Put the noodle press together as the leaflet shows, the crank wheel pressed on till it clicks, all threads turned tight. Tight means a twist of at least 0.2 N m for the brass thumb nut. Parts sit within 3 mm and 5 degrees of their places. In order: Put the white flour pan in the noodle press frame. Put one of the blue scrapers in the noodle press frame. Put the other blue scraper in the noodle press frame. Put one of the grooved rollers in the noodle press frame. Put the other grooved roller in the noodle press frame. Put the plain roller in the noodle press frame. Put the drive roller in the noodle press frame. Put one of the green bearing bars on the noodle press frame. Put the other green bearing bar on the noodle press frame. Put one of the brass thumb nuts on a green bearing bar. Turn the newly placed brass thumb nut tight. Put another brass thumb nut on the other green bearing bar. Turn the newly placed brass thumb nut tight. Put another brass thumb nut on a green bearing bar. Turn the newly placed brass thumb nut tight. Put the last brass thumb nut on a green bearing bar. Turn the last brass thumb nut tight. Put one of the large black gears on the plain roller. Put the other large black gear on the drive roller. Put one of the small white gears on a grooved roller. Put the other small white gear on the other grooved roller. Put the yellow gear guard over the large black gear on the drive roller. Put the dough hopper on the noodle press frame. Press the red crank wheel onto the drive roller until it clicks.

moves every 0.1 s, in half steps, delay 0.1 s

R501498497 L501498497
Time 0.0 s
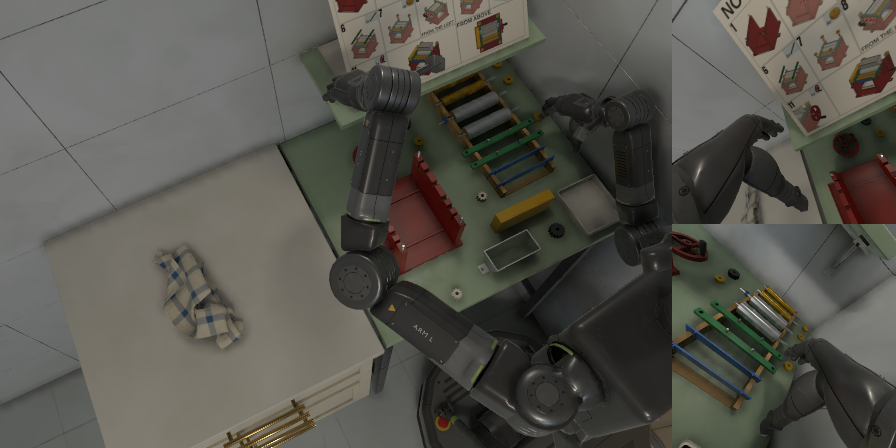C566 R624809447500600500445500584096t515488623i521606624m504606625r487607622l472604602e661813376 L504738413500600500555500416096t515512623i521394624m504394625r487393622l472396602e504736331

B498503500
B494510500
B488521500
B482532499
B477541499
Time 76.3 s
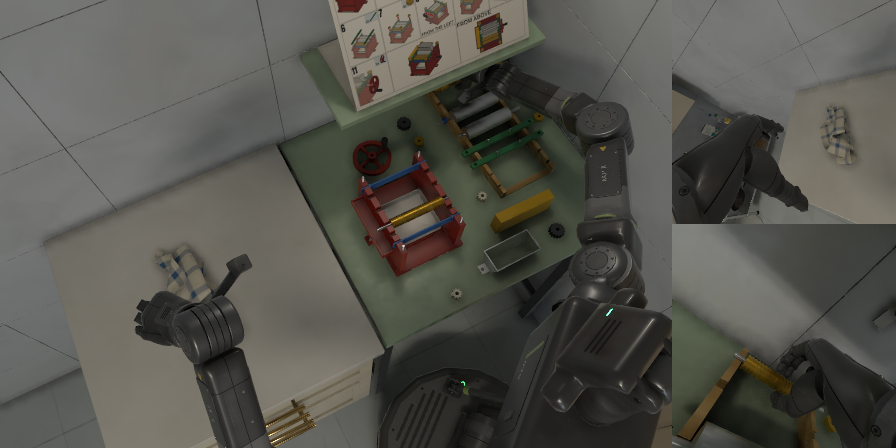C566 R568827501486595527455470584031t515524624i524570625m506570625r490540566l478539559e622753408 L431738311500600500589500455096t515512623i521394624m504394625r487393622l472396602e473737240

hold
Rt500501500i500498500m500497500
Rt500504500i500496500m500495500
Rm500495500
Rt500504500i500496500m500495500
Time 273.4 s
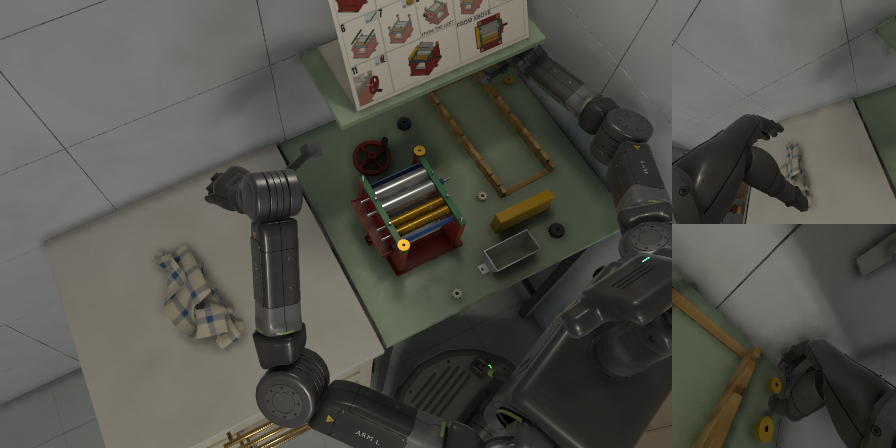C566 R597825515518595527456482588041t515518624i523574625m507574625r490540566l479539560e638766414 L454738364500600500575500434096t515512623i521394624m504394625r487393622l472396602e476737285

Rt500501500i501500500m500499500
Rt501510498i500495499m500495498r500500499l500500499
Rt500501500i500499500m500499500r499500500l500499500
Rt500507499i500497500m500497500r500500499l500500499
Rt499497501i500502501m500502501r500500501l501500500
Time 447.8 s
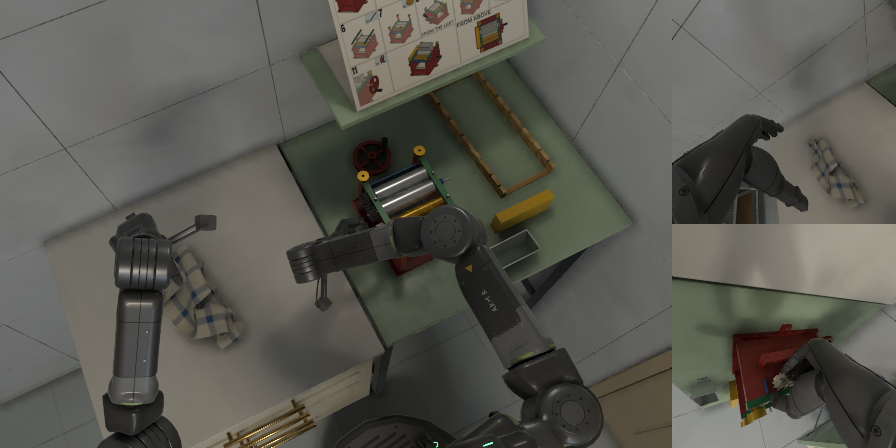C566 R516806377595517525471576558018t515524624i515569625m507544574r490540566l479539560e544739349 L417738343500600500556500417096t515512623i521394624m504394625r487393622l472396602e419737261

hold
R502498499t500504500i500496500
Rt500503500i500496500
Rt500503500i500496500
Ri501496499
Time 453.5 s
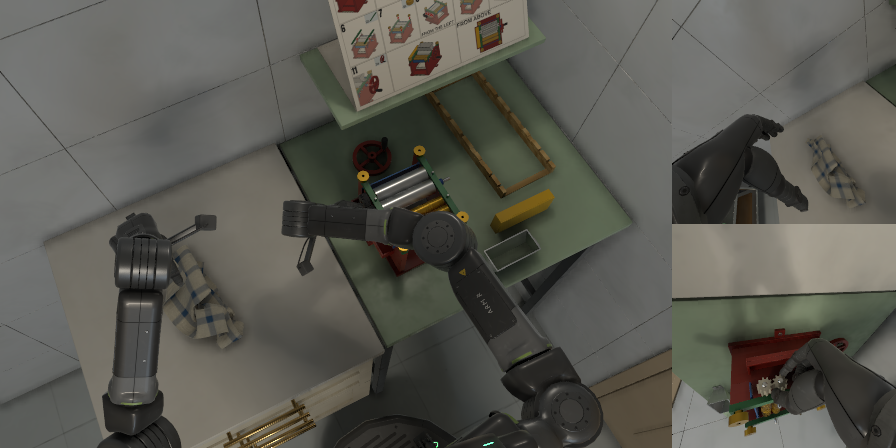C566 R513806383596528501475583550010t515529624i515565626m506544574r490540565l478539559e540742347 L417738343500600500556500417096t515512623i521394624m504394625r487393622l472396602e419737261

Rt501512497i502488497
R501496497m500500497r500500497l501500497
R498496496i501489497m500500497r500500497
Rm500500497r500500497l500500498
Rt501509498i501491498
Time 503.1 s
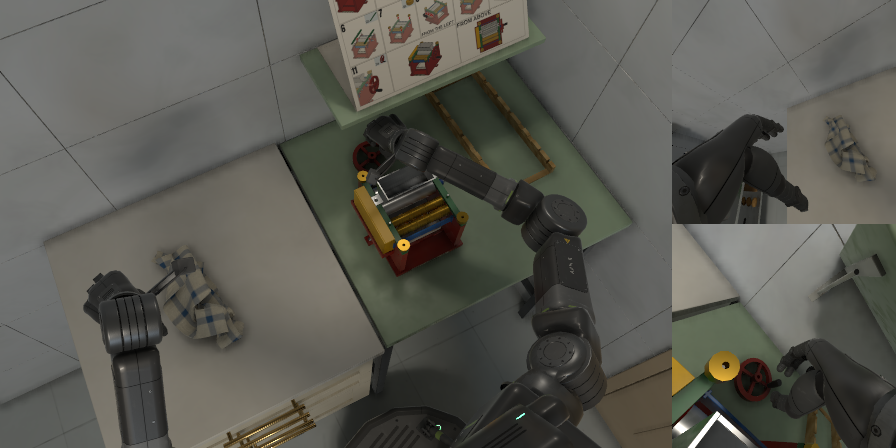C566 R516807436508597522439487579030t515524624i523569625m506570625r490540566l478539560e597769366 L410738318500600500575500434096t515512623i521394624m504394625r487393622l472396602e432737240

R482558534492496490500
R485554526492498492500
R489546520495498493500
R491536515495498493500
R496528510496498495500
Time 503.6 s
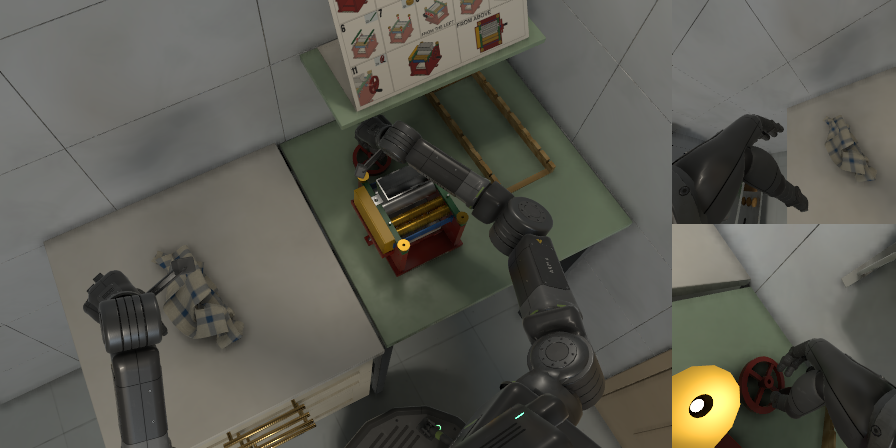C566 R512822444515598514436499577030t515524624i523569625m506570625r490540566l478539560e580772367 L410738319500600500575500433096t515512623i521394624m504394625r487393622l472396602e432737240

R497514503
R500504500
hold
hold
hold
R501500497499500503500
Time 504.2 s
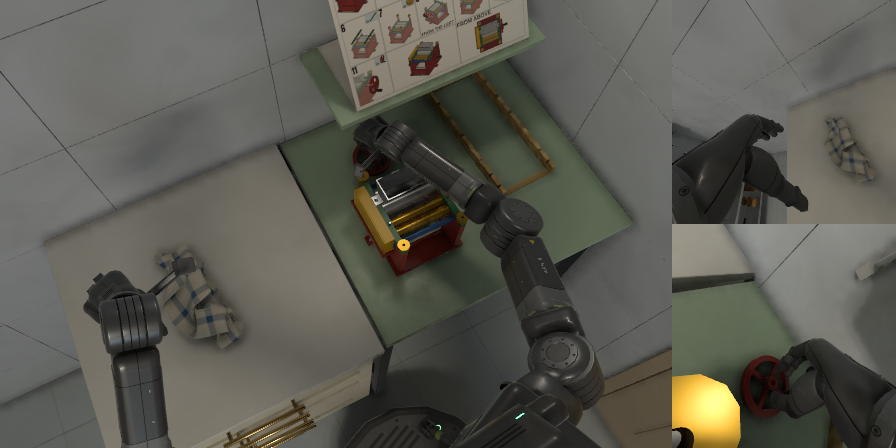C566 R512824445516598513436500577030t515524624i523569625m506570625r490540566l478539560e577772366 L410738319500600500575500434096t515512623i521394624m504394625r487393622l472396602e432737240

R501504497496500506500
R501506497493498509500
R501506497491498510500
R501506497491500510500
R501506497491500510500
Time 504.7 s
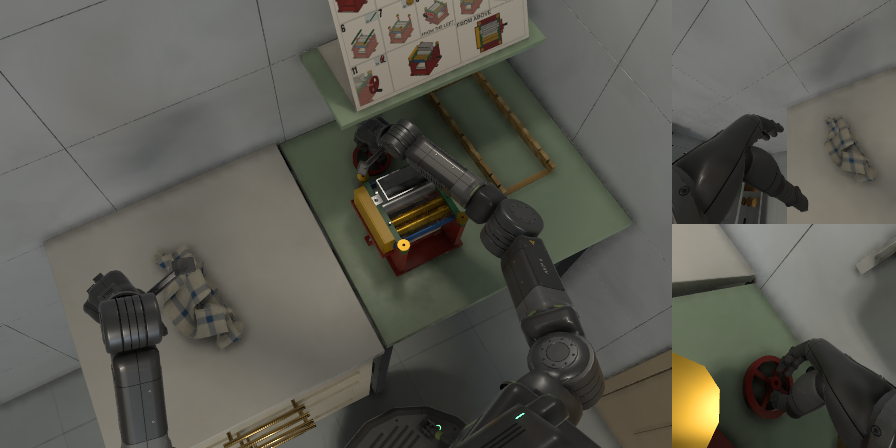C566 R512826445510599509435500576030t515524624i523569625m506570625r490540566l478539560e578772366 L410738319500600500575500434096t515512623i521394624m504394625r487393622l472396602e432737240

R502504499491500510500
R504506498493500509500
R504504498493500509500
R503504497495500509500
R501500497496500506500
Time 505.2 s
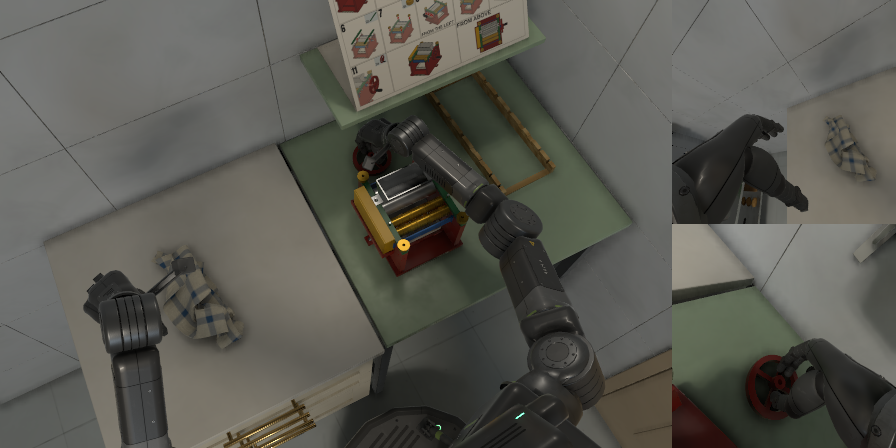C566 R512828445502600502436500576030t515524624i523569625m506570625r490540566l478539560e577773366 L410738319500600500575500433096t515512623i521394624m504394625r487393622l472396602e432737240

hold
hold
hold
Rt500504500i500495500m500496500
hold
Rt500504500i500495500m500496500
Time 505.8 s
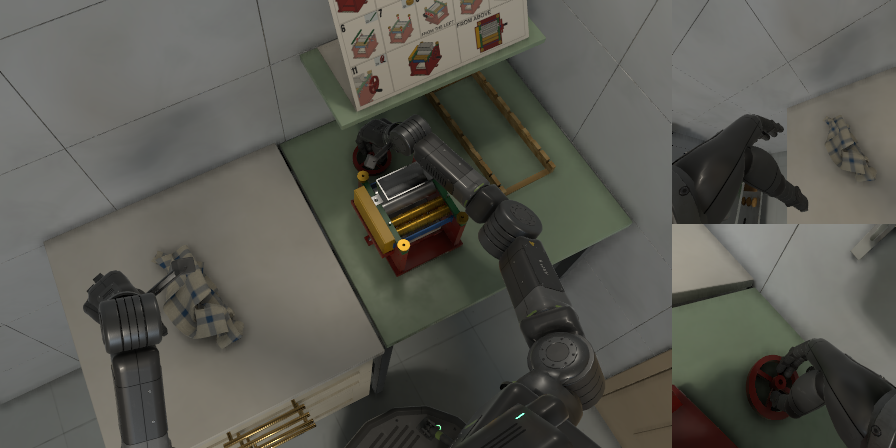C566 R512828445500600500435500576027t515525624i524567625m506568625r490540566l478539560e577773366 L410738318500600500575500434096t515512623i521394624m504394625r487393622l472396602e432737240

Rt500504500i500495500m500496500
Rt500504500i500495500m500496500
Rt500504500i500495500m500496500
Rt500504500i500499500m500496500
Rt500501500m500496501
Rt500502499i500497499m501500500
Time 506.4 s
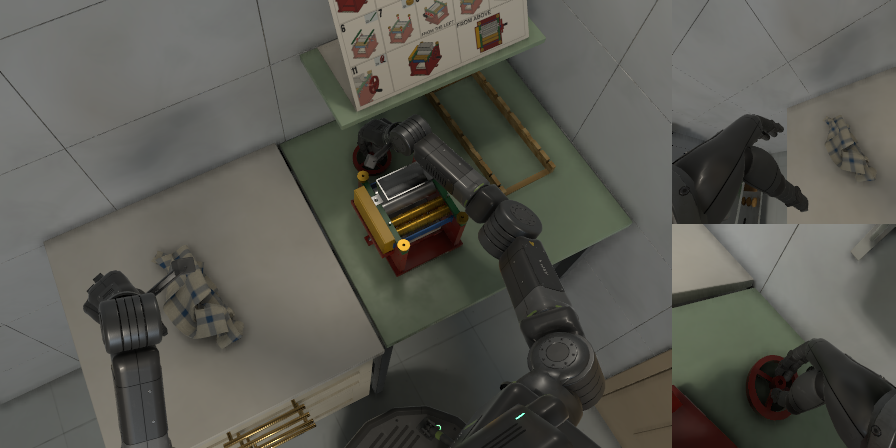C566 R512828445500600500435500576017t515529625i524561626m506561625r490540566l478539560e577773366 L410738319500600500575500434096t515512623i521394624m504394625r487393622l472396602e432737240

Rt501512497i499492498m500496498r500500499l501500499
Rt502523492i498487496m499491495r500500497l501500497
Rt503529489i497485494m499488494
R501494497i497485494r500500497l501500497
R501484497i497484494m500488494r500500497l501501498e502488506
R499480498l501501498
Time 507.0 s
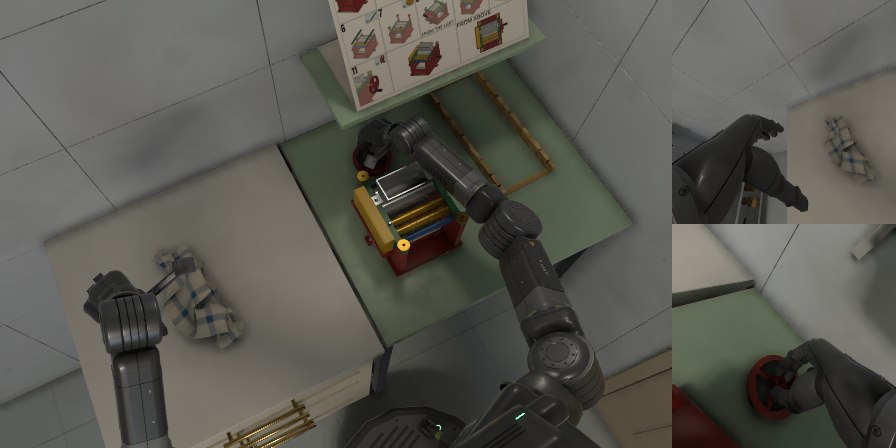C566 R512828445500600500435500576013t515532624i524560626m506560625r490540562l479539556e577773366 L410738319500600500575500433096t515512623i521394624m504394625r487393622l472396602e432737240

R499482498r500500497l500500498
hold
Ri497485494r500501497l500500498
R500494496
hold
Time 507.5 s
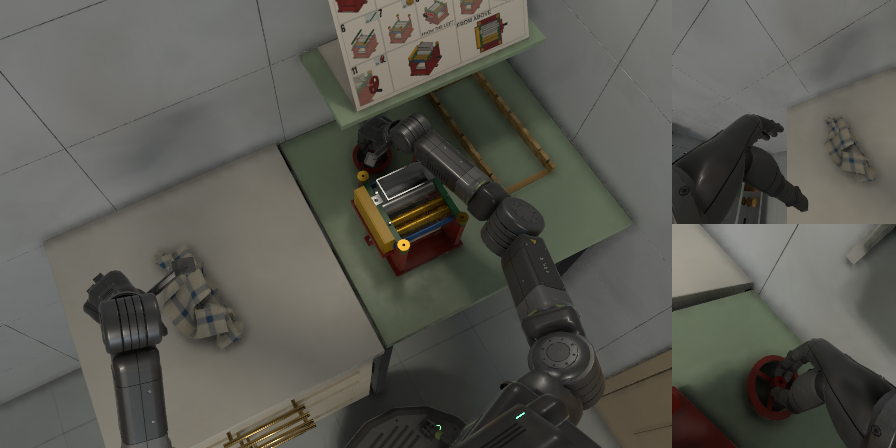C566 R512826445500600500436500576013t515532624i524559626m507560625r490541558l479540553e578771367 L410738319500600500575500433096t515512623i521394624m504394625r487393622l472396602e432737239

Rr499501498l500501499
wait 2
R511482500502510504500r500501499l500501499
R524468501502518510500
R538460503497520519500
R545462505489516526500
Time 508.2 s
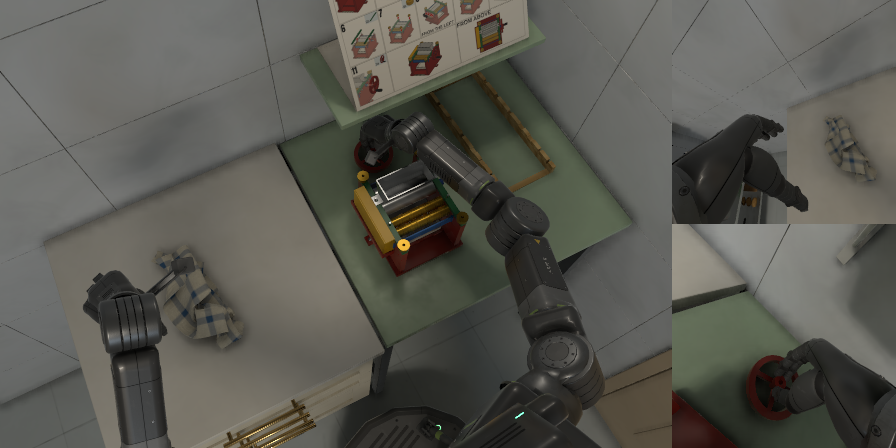C566 R514824445497600501440497580013t515532624i524559626m507560625r490542556l478542551e582772367 L410738319500600500575500433096t515512623i521394624m504394625r487393622l472396602e432737239

R544468507482510529500
R542474506478506531500
R541480505476504532500
R539480505478504531500
R542480506478508531500
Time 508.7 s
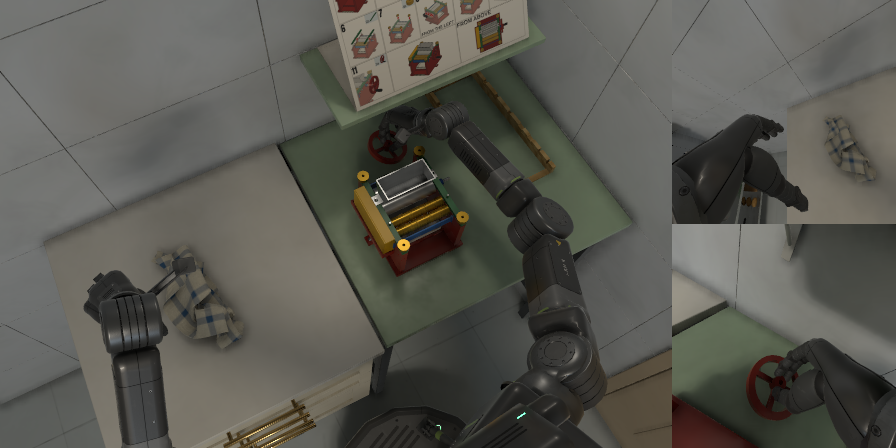C566 R524816447470595486449496586013t515532624i524559626m507560625r490543556l478542551e592771366 L410738319500600500575500433096t515512623i521394624m504394625r487393622l472396602e432737239

R544478507478512531500
R544476507478516531500
R544474506479518528500
R545474503480522526500
R546472502482524525500
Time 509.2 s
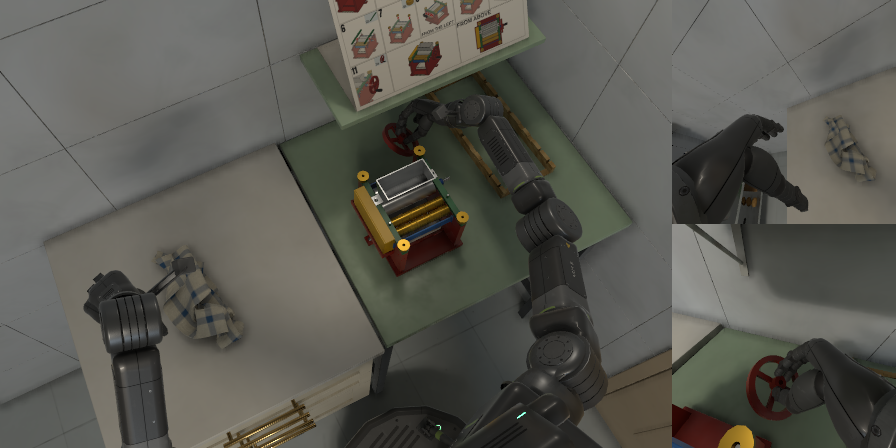C566 R534811449445580475460501592013t515532624i524559626m507560625r490543556l478542551e598771365 L410738319500600500575500433096t515512623i521394624m504394625r487393622l472396602e432737239

R548472500482524525500
R549472497481522527500
R548474491479518528500
R547476483477512529500
R546478474475504528500t505528489
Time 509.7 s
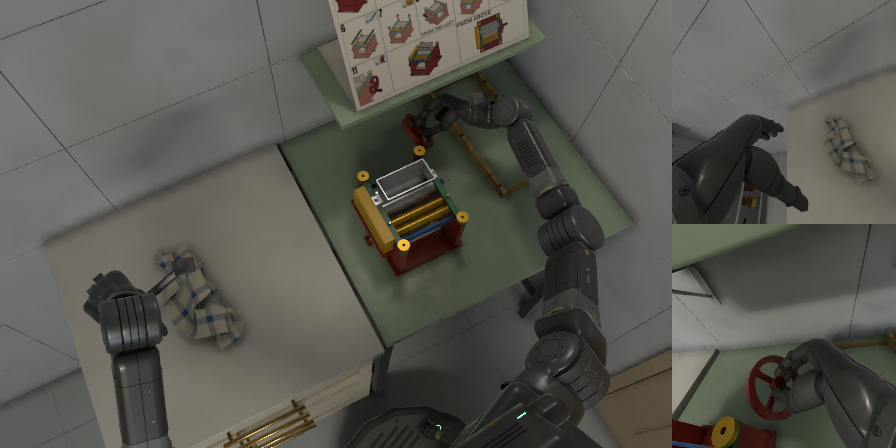C566 R544805449426563476475508597013t515532624i524559626m507560625r490543556l478542551e607773362 L410738319500600500575500433096t515512623i521394624m504394625r487393622l472396602e432737239

R545482468473498529500
R540488461472492527500
R537492459471488523500
R533494454470486521500
R533498449468486518500
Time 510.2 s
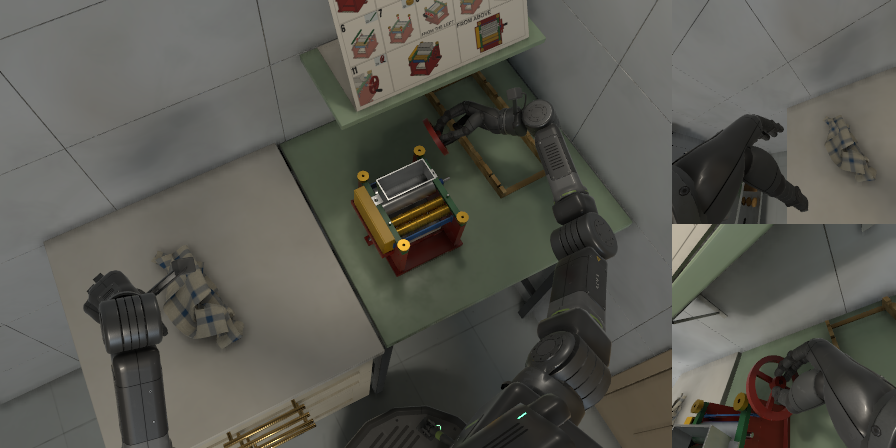C566 R554801442415538463470525592013t516532624i524559626m507560625r490543556l478542551e612774360 L410738319500600500575500433096t515512623i521394624m504394625r487393622l472396602e432737239

R531502444465490515500e522500491
R530506442463494511500
R526510443461500505500
R520512444462504503500
R513516449463508500500
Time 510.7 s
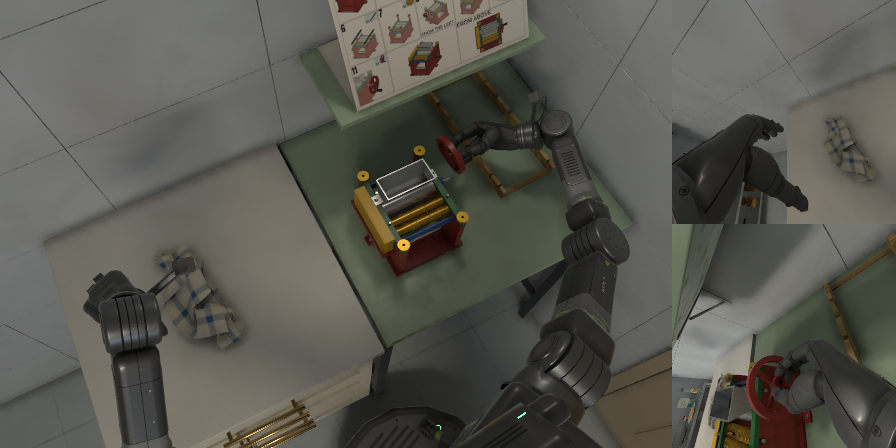C566 R562802428415512449461549578013t516532624i524559626m507560625r490543556l478542551e621775354 L411738319500600500575500433096t515512623i521394624m504394625r487393622l472396602e432737239

R507518454464512498500
R501518461466514497500
R499514466471512497500
R498508479482508499500
hold
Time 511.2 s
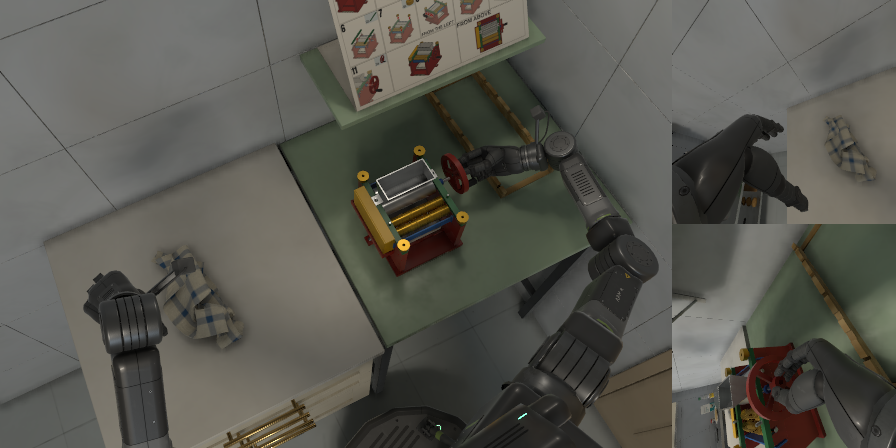C566 R562806419410501456469569565013t516532624i524559626m507560625r490543556l478542551e629776347 L410738318500600500575500433096t515512623i521394624m504394625r487393622l472396602e432737240

hold
hold
hold
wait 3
R500496496501500502500
R498496496499502503500
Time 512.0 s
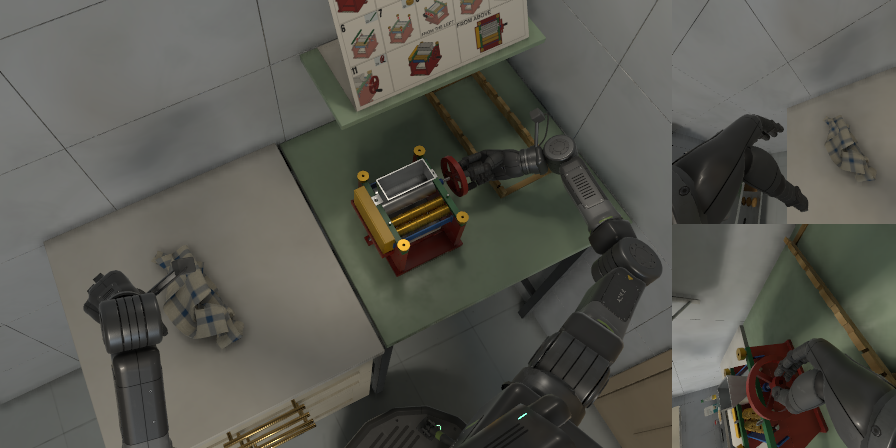C566 R562807418410500457469571564013t516532624i524559626m507560625r490543556l478542551e630776347 L410738319500600500575500433096t515512623i521394624m504394625r487393622l472396602e432737240

R493498494
R488496492
R491496493t503527489
R494496496
R498496496
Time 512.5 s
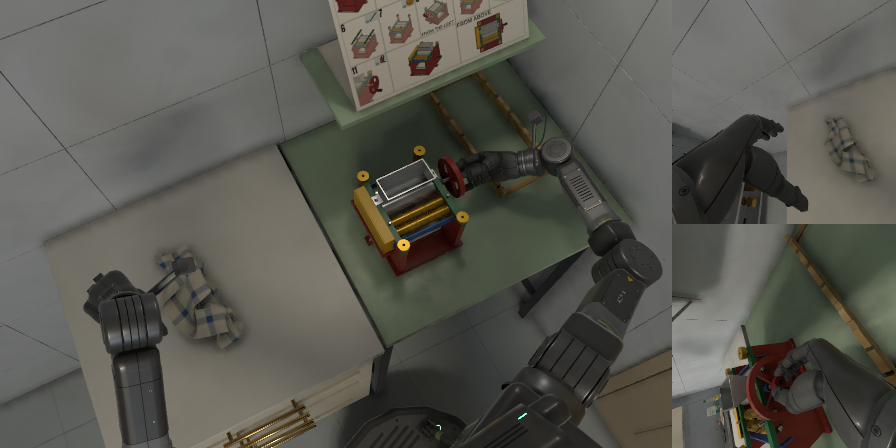C566 R561807417409499458469571563013t516532624i524559626m507560625r490543556l478542551e630777346 L410738319500600500575500433096t515512623i521394624m504394625r487393622l472396602e432737240

hold
R500496496
R500496494
hold
R500498496
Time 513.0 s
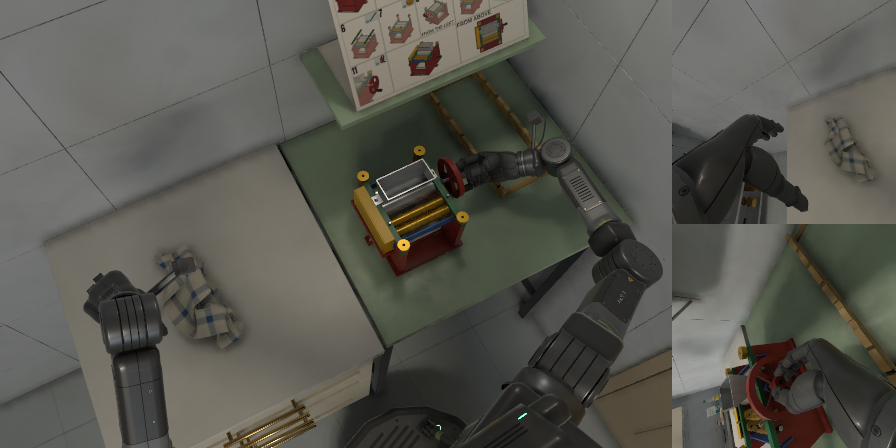C566 R560807417409499458470571563013t516532624i524559626m507560625r490543556l478542551e631777346 L410738319500600500575500434096t515512623i521394624m504394625r487393622l472396602e432737240

R499498498
hold
R497496497
hold
hold
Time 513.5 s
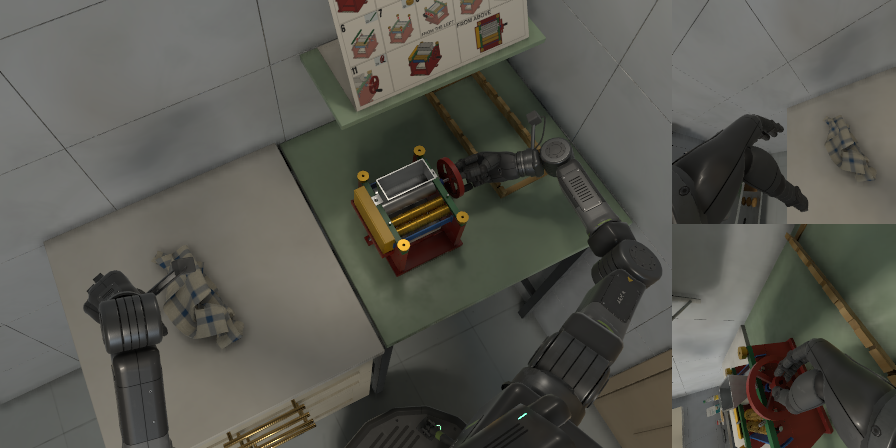C566 R560807417409499458469571563013t516532624i524559626m507560625r490543556l478542551e630777346 L410738319500600500575500433096t515512623i521394624m504394625r487393622l472396602e432737240

R498496496
hold
hold
R500496496
hold
hold
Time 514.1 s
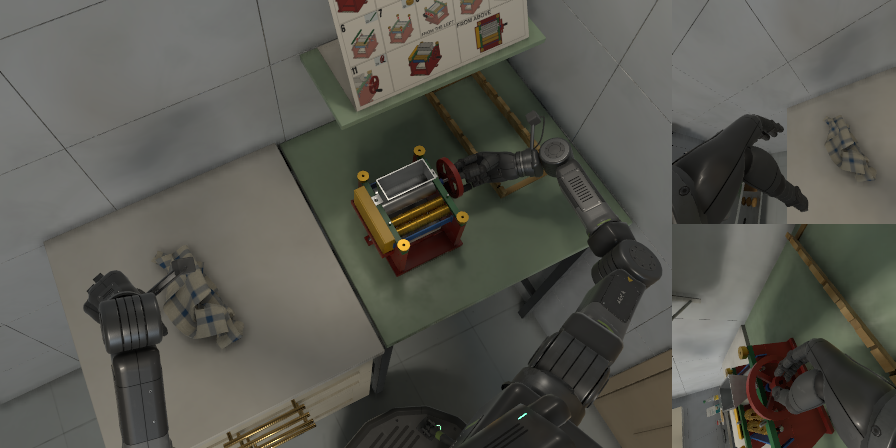C566 R560807417409499458469571563013t516532624i524559626m507560625r490543556l478542551e631777346 L410738319500600500575500433096t515512623i521394624m504394625r487393622l472396602e432737240

hold
R495496493
R490496491
R485496489
R485496491
R487496490
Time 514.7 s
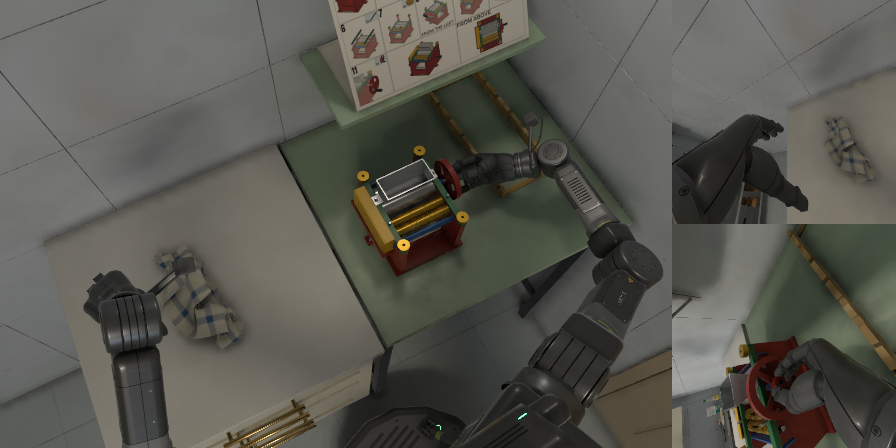C566 R558807416409499458469571563013t516532624i524559626m507560625r490543556l478542551e631777345 L410738319500600500575500433096t515512623i521394624m504394625r487393622l472396602e432737240

R487498490e503496501
R485496489
R482496488
R481496486
hold
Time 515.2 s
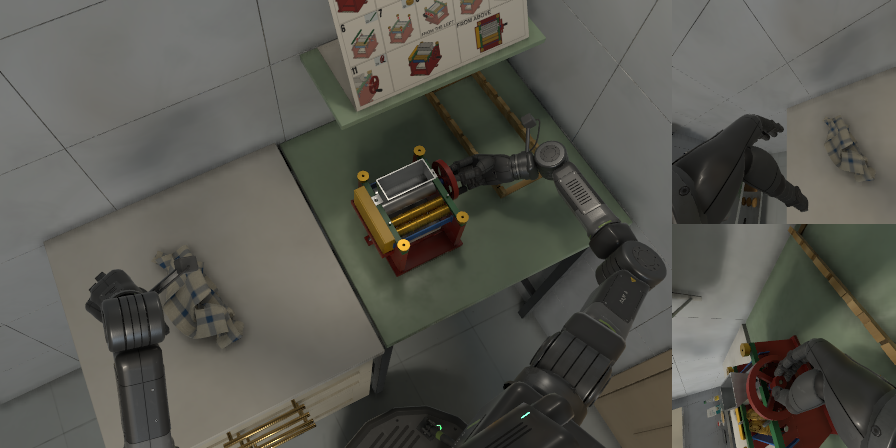C566 R557807415409498458470571564013t516532624i524559626m507560625r490543556l478542551e632777345 L411737319500600500575500433096t515512623i521394624m504394625r487393622l472396602e432737240

hold
hold
hold
hold
R476498484
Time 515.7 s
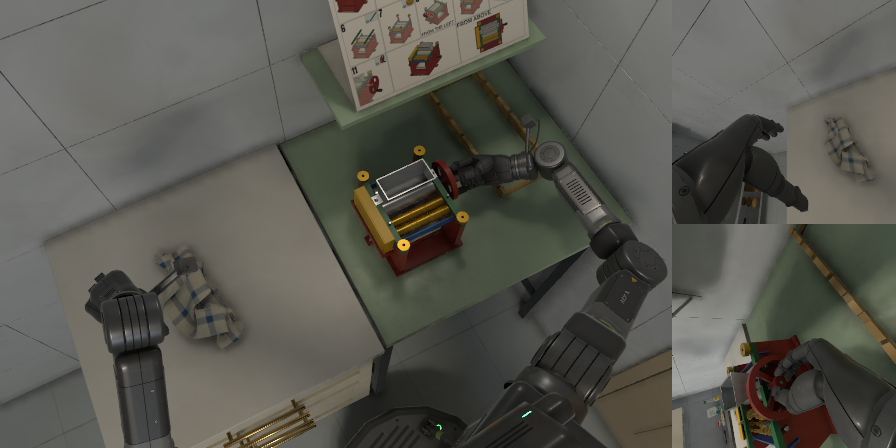C566 R557807415409498458470571564013t516532624i524559626m507560624r490543556l478542551e632776345 L411737319500600500575500433096t515512623i521394624m504394625r487393622l472396602e432737239

R471498482
R466498480
R462498477
R462496477
R462496477
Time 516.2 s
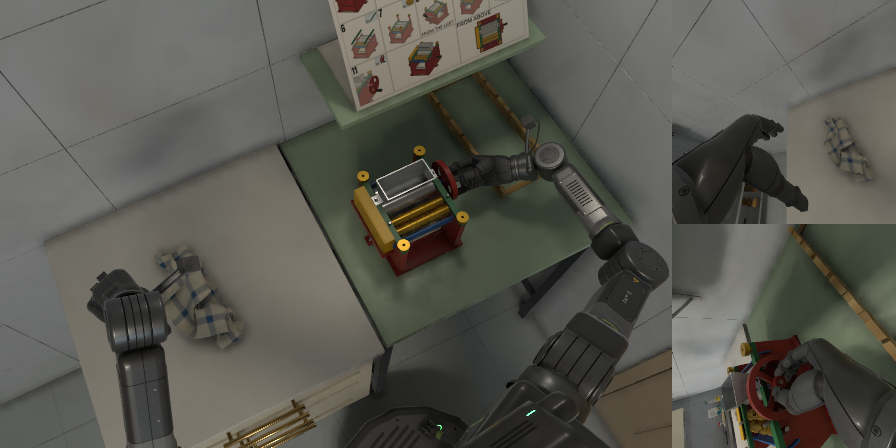C566 R556807415409498459470571564013t516532624i524559626m507560624r490543556l478542551e632777344 L412737319500600500575500433096t515512623i521394624m504394625r487393622l472396602e432737239

hold
R463498479
R471498482
R479496485
R485496489
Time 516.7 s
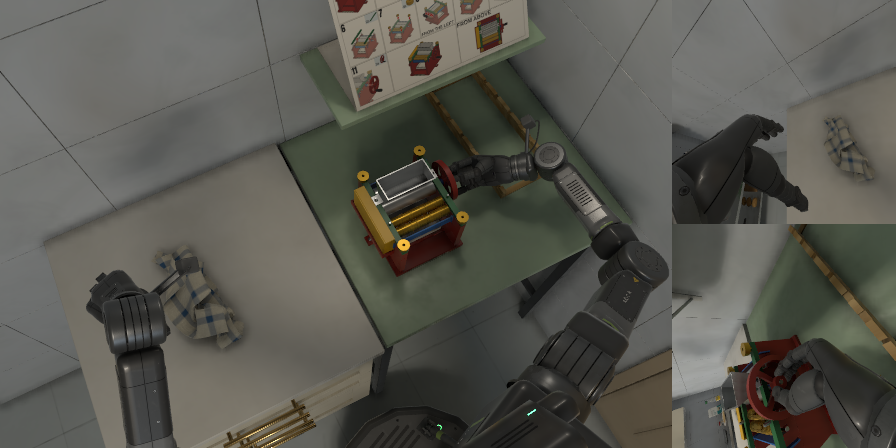C566 R556807415409498459469571564013t516532624i524559626m507560624r490543556l478542551e632777345 L412737318500600500575500433096t515512623i521394624m504394625r487393622l472396602e432737239

R493496494
R498496496
R504496500
R504496500
hold
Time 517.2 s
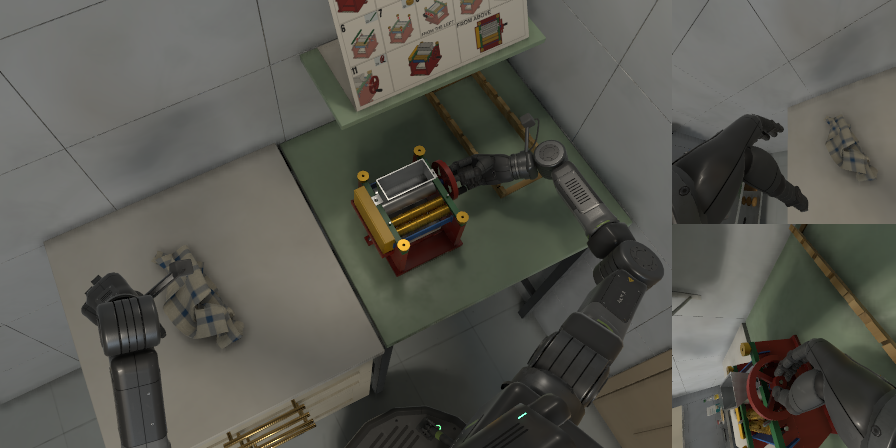C566 R556807415410499457469571563013t515532624i524559626m507560624r490543556l478542551e631777345 L410738318500600500575500434096t515512623i521394624m504394625r487393622l472396602e432737239

hold
hold
hold
hold
hold
Rt501514496i499492498m499493498
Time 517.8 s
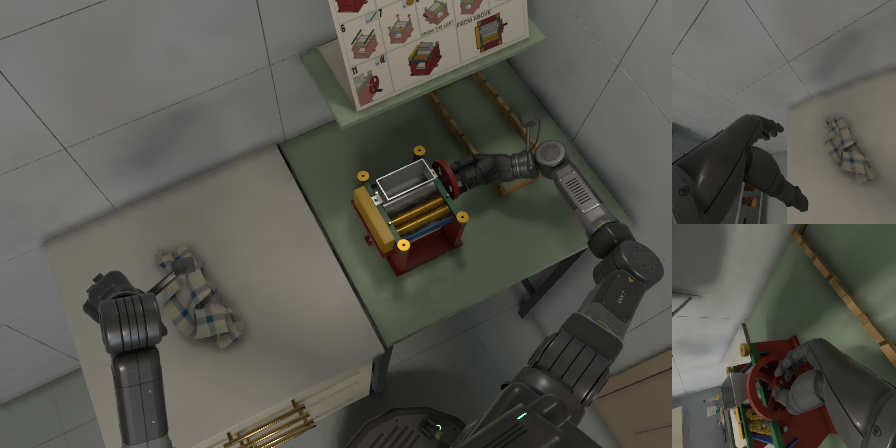C566 R557807416409499458469571563013t515532624i524559626m507561625r490543556l478542551e631777345 L410738319500600500575500434096t515512623i521394624m504394625r487393622l472396602e432737240

R504498498t500499500i500499500m500499500
Ri500501500m500501500
Rt500499499i499501499m500501499
Rt500499499i499502499m500502499
Rt500498500i500503500m500503500
Rt500494500i500509500m500507500r500500503l500499503
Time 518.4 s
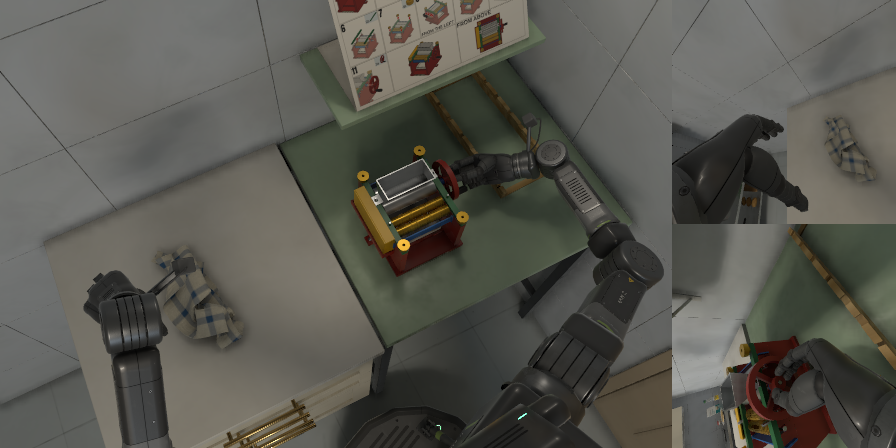C566 R558807416409499458469571563018t515529623i524562625m506563625r490543556l478542551e631777345 L410738319500600500575500433096t515512623i521394624m504394625r487393622l472396602e432737240

Rt500495501i500507500m500505501r500499504
Rr500498507l501498506
Rl500499503
Rr500500504l500500503
Rr500500502l500500502
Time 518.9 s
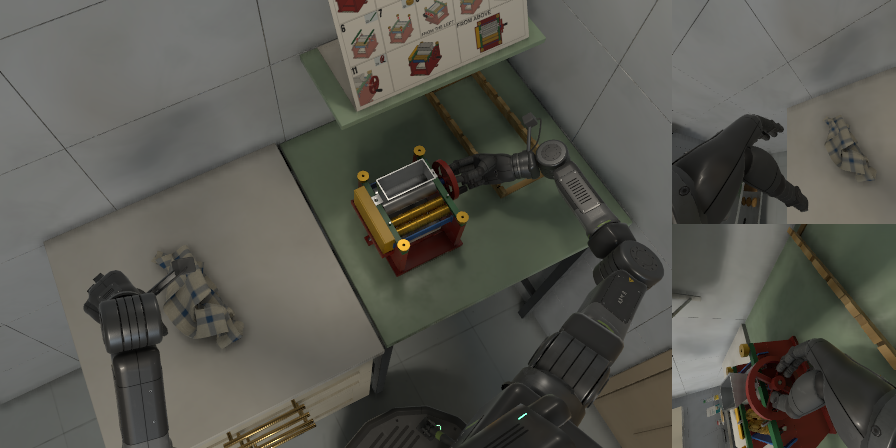C566 R558807416409499458469571563030t515524624i524569625m506569626r490540563l478540556e631777345 L410738319500600500575500433096t515512623i521394624m504394625r487393622l472396602e432737240

Rr500500502
hold
Rr500500502l501500501
R504496498
R518496506
R537496515t500498500i500502500m500503500l500499501
R560494525t500492500i500508500m500509500
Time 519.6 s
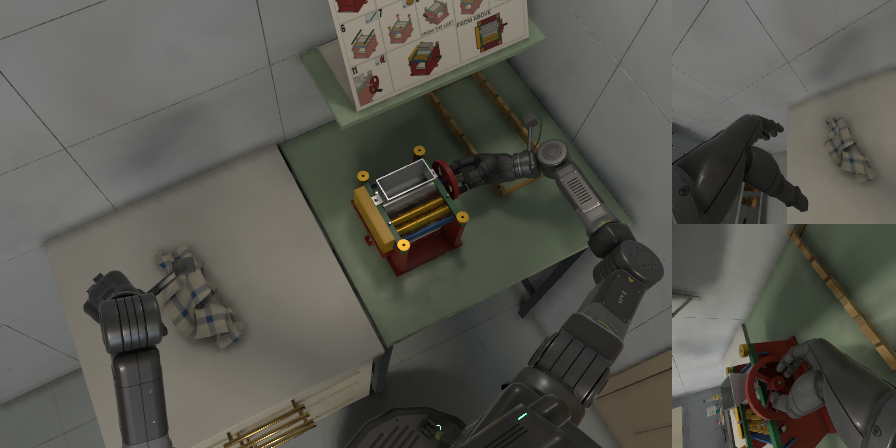C566 R559807416409499458469571563030t515524624i524569625m506569626r490541566l479540559e631777346 L410738318500600500575500433096t515512623i521394624m504394625r487393622l472396602e432737240

R580490530t500491500i500509500m500510500
R592478522i500507500
R591468510
R574466500
R552474495
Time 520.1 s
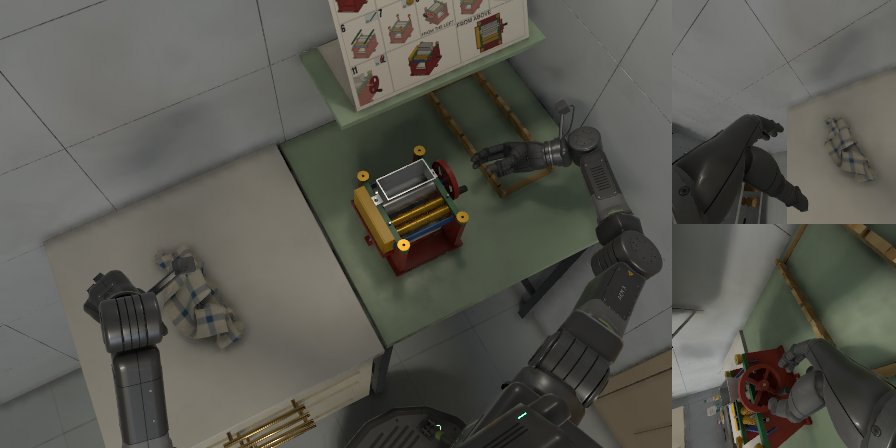C566 R580803423409499458470571564049t515515624i524579625m506579626r490541566l478539560e631771349 L410738319500600500575500433096t515512623i521394624m504394625r487393622l472396602e432737240

R526484495501498502500
R510492498
hold
hold
hold
